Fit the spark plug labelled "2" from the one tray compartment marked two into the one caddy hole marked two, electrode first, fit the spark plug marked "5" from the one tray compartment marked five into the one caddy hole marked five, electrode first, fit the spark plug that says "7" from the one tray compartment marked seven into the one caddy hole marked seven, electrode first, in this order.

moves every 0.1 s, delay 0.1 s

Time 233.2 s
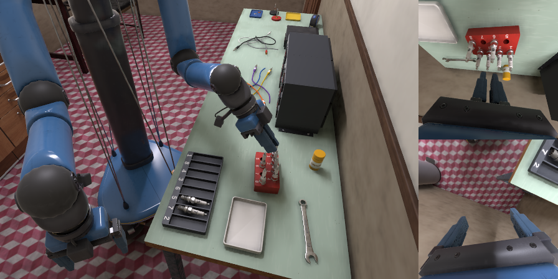C546 R443642301500600500595500532094e406597370 L542638370556579474541501591013e480620454

L454505478505495514500
L454504478505495514500
L454504479505495514500
L455505479504495514500
L455508479504496513500
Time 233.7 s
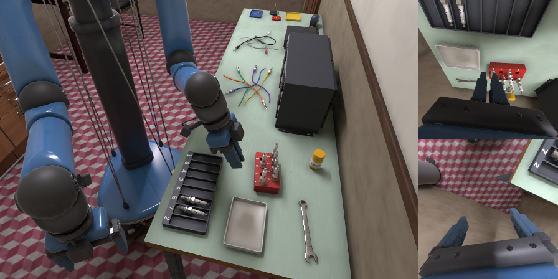C546 R443642301500600500595500532094e406597370 L517641358537592487531501595013e478613439

L456513479504496512500
L459518480504496512500
L466519484503497510500
L477516490501498506500
L487510494500499504500
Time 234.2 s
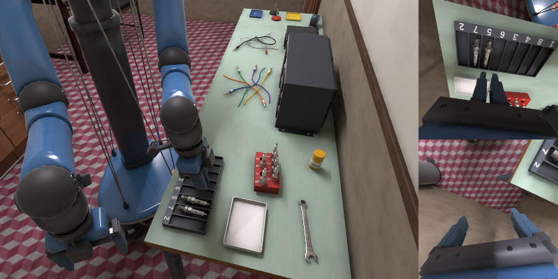C546 R443642301500600500595500532094e406597370 L494649347517599497524499597013e474605427

hold
L500500500
hold
hold
hold
